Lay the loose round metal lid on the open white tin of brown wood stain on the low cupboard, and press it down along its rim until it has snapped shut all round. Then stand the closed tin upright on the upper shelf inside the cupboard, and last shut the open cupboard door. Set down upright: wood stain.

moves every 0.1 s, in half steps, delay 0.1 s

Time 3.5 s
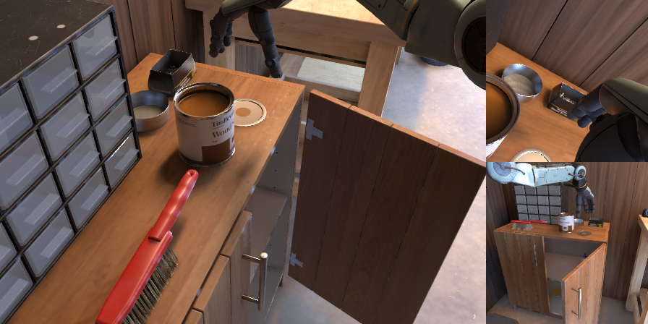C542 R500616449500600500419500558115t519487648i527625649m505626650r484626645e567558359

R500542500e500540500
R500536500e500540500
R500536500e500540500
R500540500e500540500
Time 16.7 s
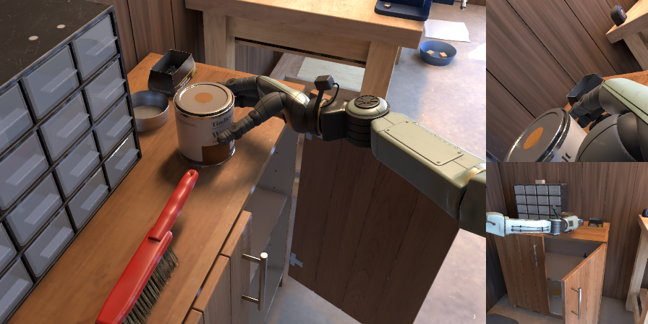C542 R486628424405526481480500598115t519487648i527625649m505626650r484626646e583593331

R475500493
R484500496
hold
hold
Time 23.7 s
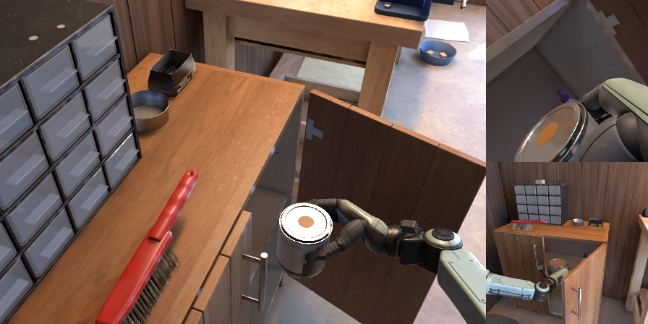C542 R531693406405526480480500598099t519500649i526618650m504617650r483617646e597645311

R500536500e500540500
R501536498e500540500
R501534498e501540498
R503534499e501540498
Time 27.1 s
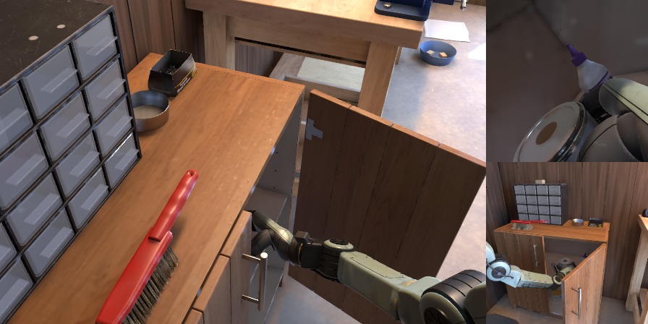C542 R487715420405526481480500598102t520498649i527619650m505618650r483617645e579653340

R504500500
R519502501t500501500i500501500m500501500r500501500
R535500504t500500501m500501500r500502500
R547498507t500496500i500501501m500505500r500505500
R555492508t500491499i500502500m500507500r500507500
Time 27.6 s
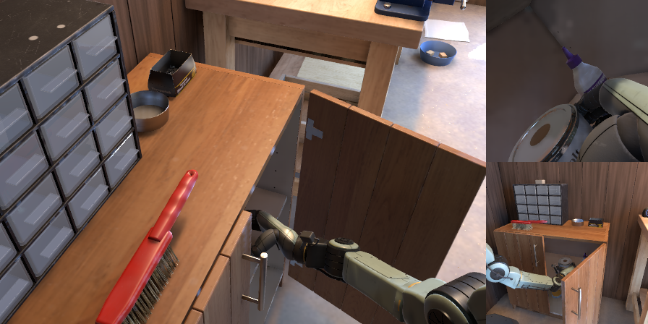C542 R492715420405526481480500598104t520497649i527620649m505620650r483619646e582655338

R564484500i500504499m500505500
R569472492i500502499m500501500r500501500
R576462486t500499500i500504499
R580458485
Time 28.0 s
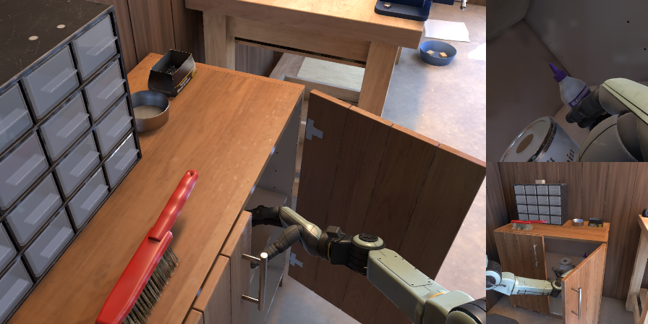C542 R507711420405526481480500598115t520489648i527620651m505625650r483625646e591659328

R576460486m500499500
R569462487
R551470489
R533480493
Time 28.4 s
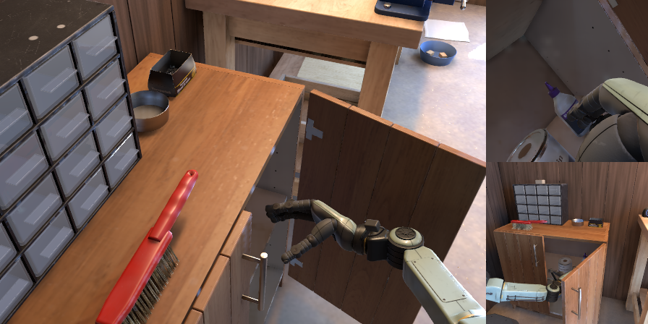C542 R523702417405527481480500598115t520489648i527624650m505624650r483624646e596662318

R516492497
R504498500
R500500500
hold
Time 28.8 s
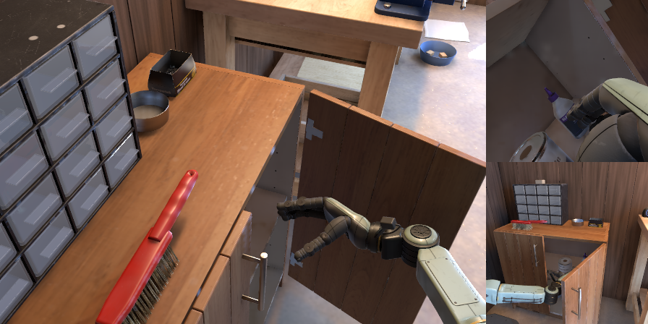C542 R526701416405526481480500598115t520489648i527624650m505624650r483624646e596662317

R502496501
R506482502502502494500
R511466504507504488500
R517448506510506480500
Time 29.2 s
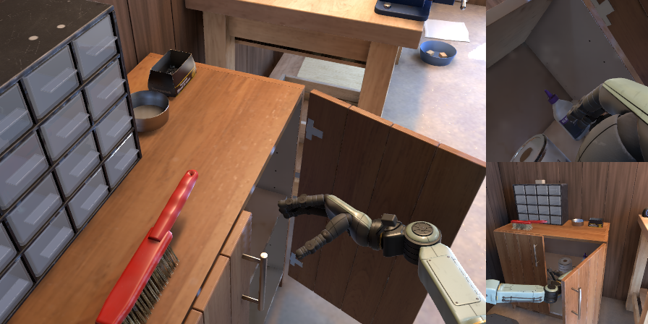C542 R528697417406531483481499598115t520489648i527624650m505624650r483624646e597662315

R522434508512508474500
R526424510513508471500
R527418512516510470500
R527416512516510470500
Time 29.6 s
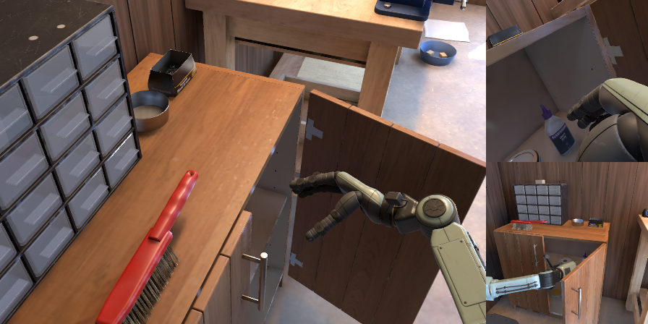C542 R534682420415552494488492599115t520489648i527624650m505624650r483624646e597663309

R526416510514508469500
R526416512514510469500
R526416512516510468500
R526416512516508468500
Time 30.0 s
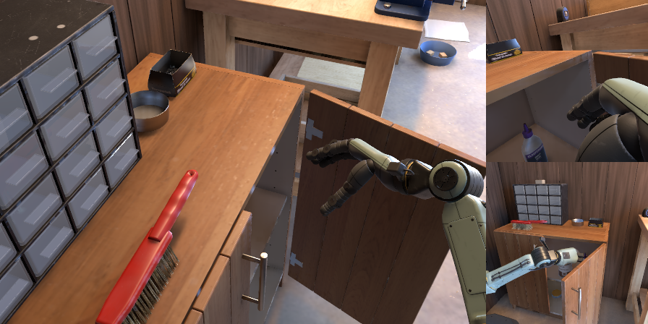C542 R541664423430571507493483598115t520489648i527624650m505624650r483624646e597663310

R526418512514508469500
R526420512514510469500
R526420512515510467500
R528422517515508467500
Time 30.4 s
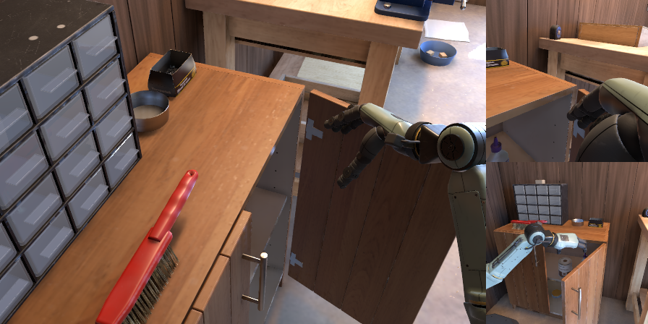C542 R548646426450584521496473596115t520489648i527624650m505624650r483624646e594662319

R535428526515508467500
R547440541515508467500
R558452556512508468500
R566470570510508474500
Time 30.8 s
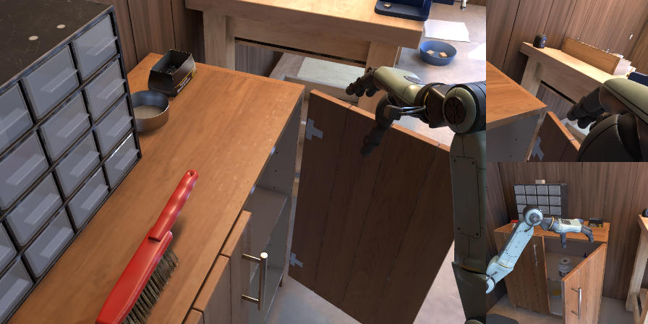C542 R559633435473590533495464593115t520489648i527624650m505624650r483624646e592658333

R570486575510506478500
R571494578510506480500
R569500577509506482500
R563512571508506484500
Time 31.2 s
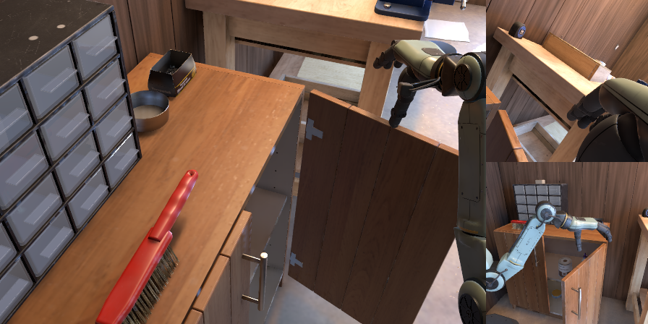C542 R575631452489591540493459591115t520489648i527624650m505624650r483624646e594654344

R554526561507506486500
R535544539505504491500
R513560516
R489558489503498499500
